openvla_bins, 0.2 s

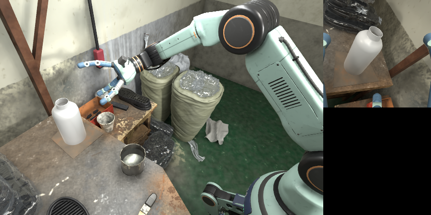R -229 -72 637, -83 51 -21, -53 -63 57, 142, tips 0 -82 147, 71 41 147, -71 41 146. Camera 610, 9 -72 -69

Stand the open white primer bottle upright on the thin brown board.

done
